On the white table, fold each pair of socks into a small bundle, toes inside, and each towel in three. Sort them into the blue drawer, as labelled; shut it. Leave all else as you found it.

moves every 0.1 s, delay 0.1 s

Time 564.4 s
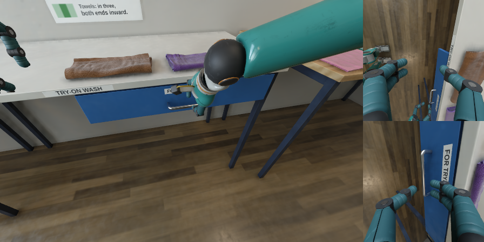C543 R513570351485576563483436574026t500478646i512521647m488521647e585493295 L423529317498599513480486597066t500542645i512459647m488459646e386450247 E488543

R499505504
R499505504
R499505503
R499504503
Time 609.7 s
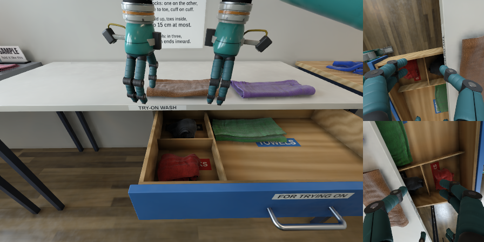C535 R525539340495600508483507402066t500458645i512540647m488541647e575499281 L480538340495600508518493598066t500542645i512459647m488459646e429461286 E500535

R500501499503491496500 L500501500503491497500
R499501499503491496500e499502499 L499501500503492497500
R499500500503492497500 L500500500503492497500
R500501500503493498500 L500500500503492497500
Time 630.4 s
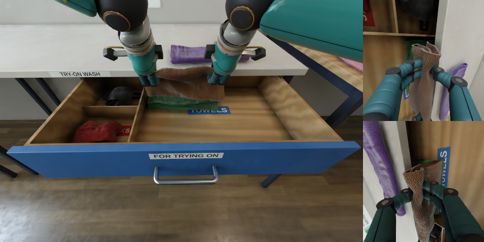C546 R527559351500579561500561421005t500479646i512501645m488501646e586512270 L482558349500580560499440580007t500517646i512493646m488493645e424473286 E500546

R500522499502500500500 L499522500
R500522498 L500521498501500500500
R500520494499500500500 L499520494500500500500
R500518490498500500500e498510492 L500519490498500500500
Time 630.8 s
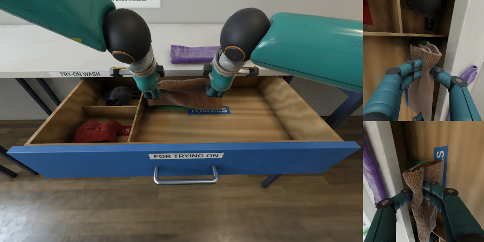C546 R527568350500579561500561421005t500479646i512501645m488501646e585515267 L482567348500579561500439579007t500517646i512493646m488493645e425479286 E500546

R500517489498500500500 L500517489498500500500
R500516488497500500500 L500516488497500500500
R500514488497500500500 L500514488497500500500
R500512488498500500500 L500512488498500500500
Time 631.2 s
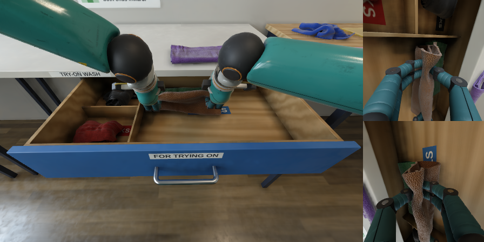C546 R527574345500581558500558419005t500479646i512501645m488501646e585519265 L482573344500581558500442581007t500517646i512493646m488493645e426483285 E500546

R500511488498500500500 L500511487498500500500
R500509488497500500500 L500509488497500500500
R500508489497500500500 L500508489497500500500
R500507489497500500500 L500507489497500500500e501500500
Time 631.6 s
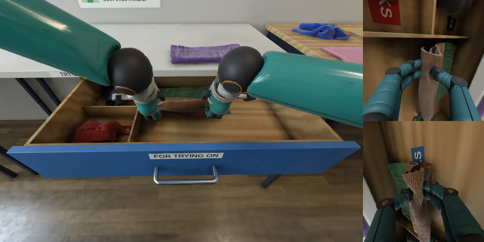C546 R527579340500584555501555416005t500479646i512501645m488501646e585521262 L482579338500584555500445584007t500517646i512493646m488493645e425486284 E500546

R500506489497501500500 L500506489497500500500
R500505489497501500500 L500505490497500501500
R500505489497500500500 L499506489497500501500
R500504491497500500500 L500504490497501500500
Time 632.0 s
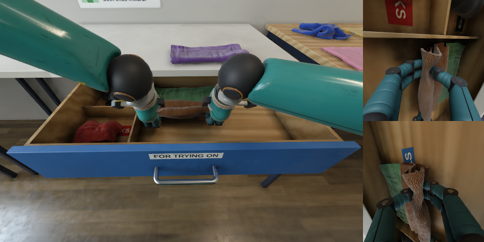C546 R527582335500586552500552414005t500479646i512501645m488501646e586522261 L482581334499586551500449586007t500517646i512493646m488493645e425486284 E500546

R500502494 L500502494
hold
hold
hold
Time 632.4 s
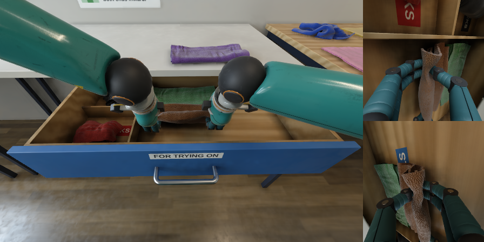C546 R527582333500587550500550413005t500479646i512501645m488502646e586522260 L482582331500587549500451587007t500517646i512493646m488493645e425486284 E500546

hold
R500502499499500500500 L500501498499500500500
R500503497498500500500 L500503497
R500504496498499501500 L500504496498500500500
R500504496498499501500 L500503496
R500503496498500500500 L500503496498500500500
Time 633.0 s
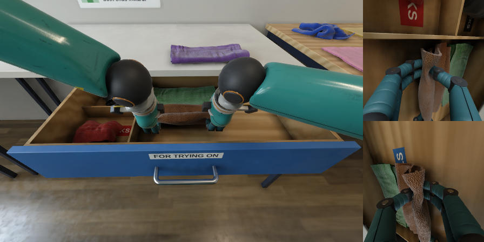C546 R527584332499588548500548412005t500479646i512501645m488502646e587522260 L482583330500588547500453588007t500517646i512493646m488493645e425487284 E500546

R500503496498500500500 L500503496498500500500
R500502497498500500500 L500502497
hold
hold
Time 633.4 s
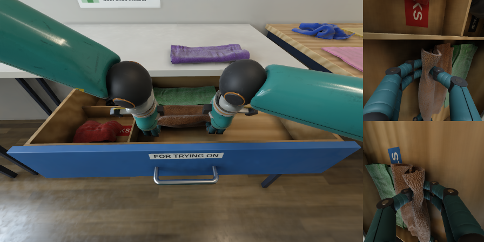C546 R527585330500589545500545411005t500479646i512502645m488502646e587522260 L482584328500589546500454589007t500517646i512492646m488493645e425487284 E500546

hold
Rt500522490i500490494m500487492 L500500500499500500500t500478489i500515493m500513494
R500500499499500500500t500507496i500507500m500506499 L500499499t500494495i500498498m500496499
R500500498t500489500i500527502m500526501 L500499498499500500500t500514499i500480500m500479501
R500499498498500500500t500482500i500532501m500531501 L500499498498500500500t500521500i500473501m500476502
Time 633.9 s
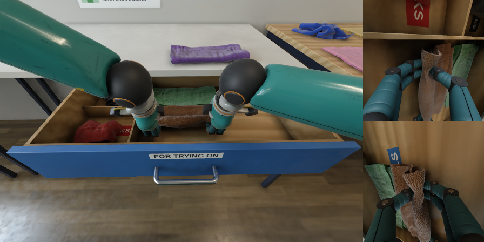C546 R527585330500590544500544410009t500480645i512506645m488506646e587522260 L482584328500589545500455589011t500518645i512490646m488490645e425487284 E500546

R500499497498500500500t500479501i500531500m500528500 L500499498498500500500t500523500i500472500m500472500
R500499497498500500500t500488500i500517499m500518499 L500499498498500500500t500514500i500483500m500483500
R500500496498500500500t500496500i500507500m500508500 L500500497497500500500t500504500i500493500m500492500
R500499497498500500500t500501500m500503500 L500500497i500499500m500499500
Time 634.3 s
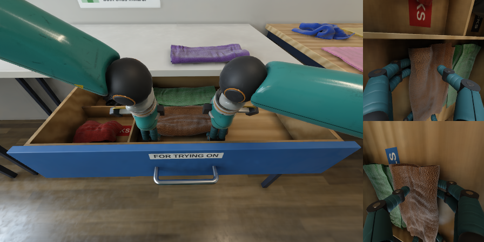C546 R527585328500591541500541409059t500461645i512537646m488537646e587522260 L482584327500591541500459591061t500540645i512462647m488462646e425486284 E500546

R500499497497500500500 L500499497498499500500
R500499497497500500500i500499500 L500500496497499500500
R500499497497500500500 L500499496497500500500
R500499496497500500500 L500499496497500500500
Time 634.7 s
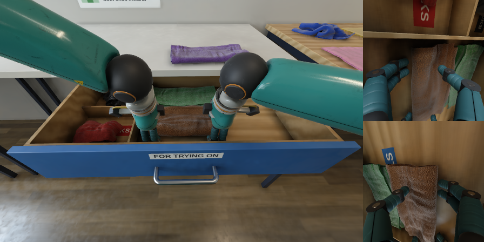C546 R527584327500592538500538408058t500462645i512537647m488537647e587521261 L482584325500592538499462592059t500538645i512462647m488463647e424485284 E500546

R500499496497500500500 L500499497497500500500
R500500497 L500500497497500500500
R499500497498500500500 L500500497498500500500
R499500497498500500500 L500499497498500500500
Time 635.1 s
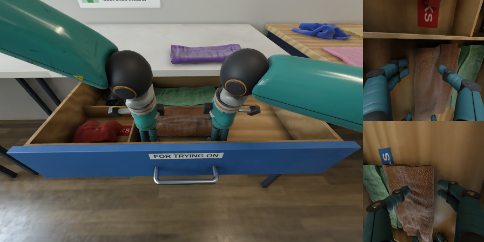C546 R527584325500594534500534406058t500462645i512537646m488537647e587521261 L482583324500594534499466594059t500538646i512462647m488463646e424485284 E500546

R500499498498500500500 L500499498498500500500
R500499498498500500500 L500500498498500500500
R500500498 L500500498498500500500
R500500498499500500500 L500500498e502496502
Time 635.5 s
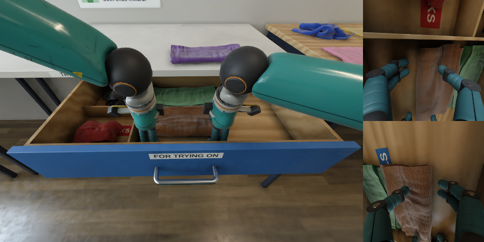C546 R527584325500595532500532405058t500462645i512537646m488537647e587521262 L482583323500595532499468595059t500538646i512462647m488463646e424484284 E500546

L500499499499500500500e502496501
hold
L500500500
hold
